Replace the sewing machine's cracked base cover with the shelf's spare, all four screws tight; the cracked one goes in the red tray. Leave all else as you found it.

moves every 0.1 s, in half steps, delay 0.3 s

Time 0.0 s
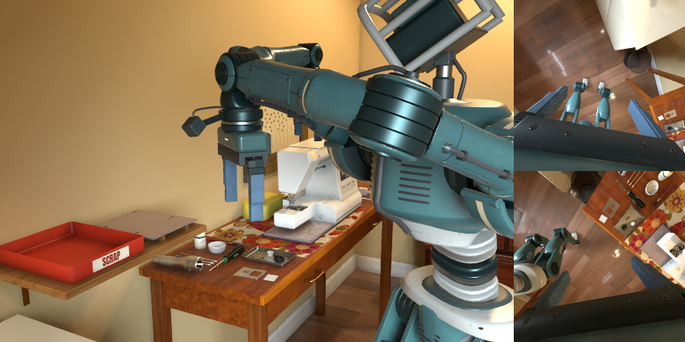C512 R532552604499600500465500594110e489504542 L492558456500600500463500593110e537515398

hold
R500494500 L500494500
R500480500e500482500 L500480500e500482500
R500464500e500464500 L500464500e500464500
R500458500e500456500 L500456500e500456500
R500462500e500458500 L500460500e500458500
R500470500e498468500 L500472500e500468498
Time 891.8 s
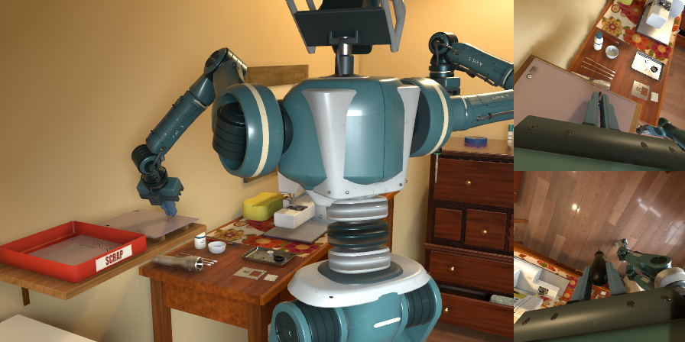C512 R623545613500600500522500402025e668524563 L436603606516581556596500472006e479504574

hold
L500500502
L500500504
L500500502
L500500498
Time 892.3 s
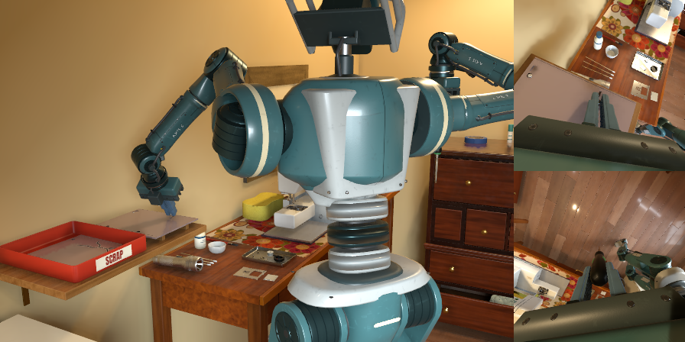C512 R623545613500600500522500402025e668524563 L436603606516581556596500472006e479504574

hold
hold
L498500500
hold
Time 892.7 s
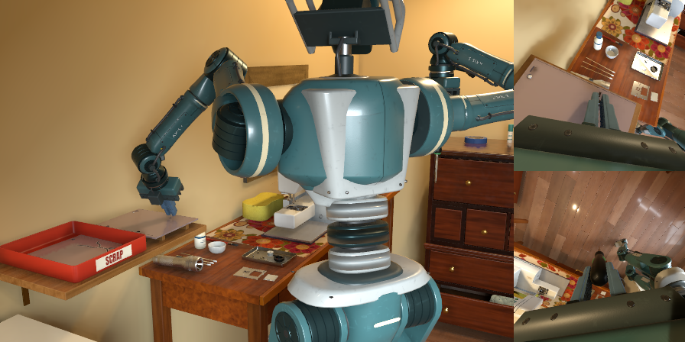C512 R623545613500600500522500402025e668524563 L436603606516581556596500472006e479504574

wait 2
L500502500
L500504500
hold
L500504500
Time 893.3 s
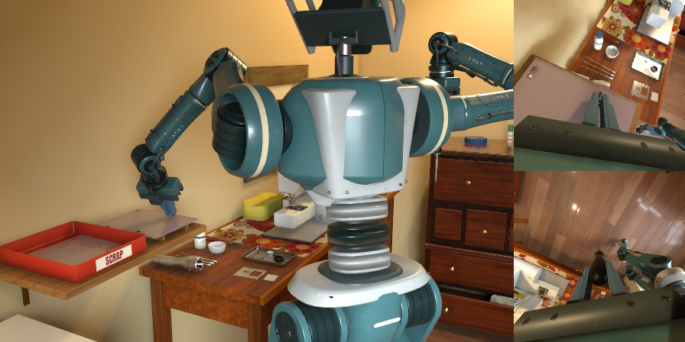C512 R623545613500600500522500402025e668524563 L435603606516581556596500472006e479504574

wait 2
L500500498
L500498498
L500498498
hold
L500500498
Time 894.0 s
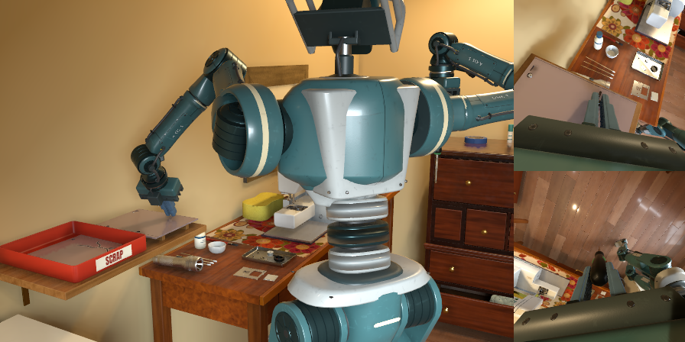C512 R623545613500600500522500402025e668524563 L435604606516581556596500472006e478505574

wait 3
L498502498
hold
L498502500
L500502500
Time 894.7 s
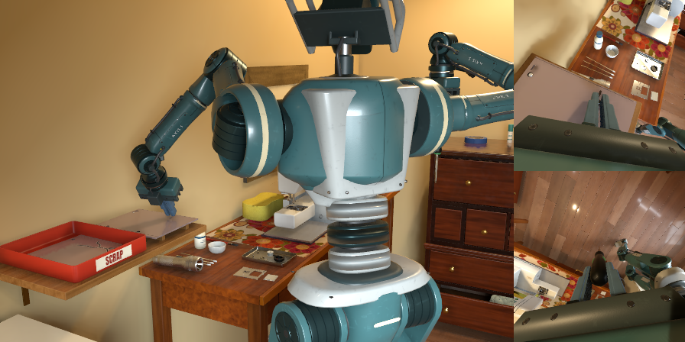C512 R623545613500600500522500402025e668524563 L435603605516581556596500472006e478505574

L500502500
hold
hold
L500502500
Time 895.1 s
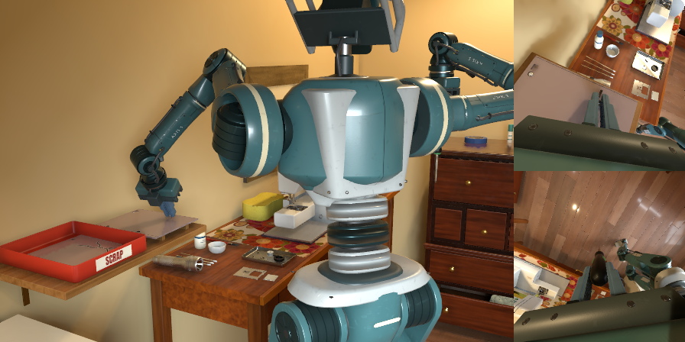C512 R623545613500600500522500402025e668524563 L435604605516581556596500472006e478505574

L502502500
L500502500
L498500498
L498500498
L502500498
L500500498e494496497
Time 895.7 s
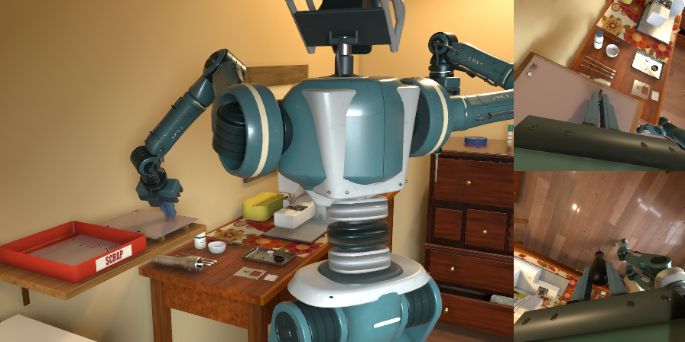C512 R623545613500600500522500402025e668524563 L435604605516581556596500472006e478505574

L498500500
hold
L502502500
hold
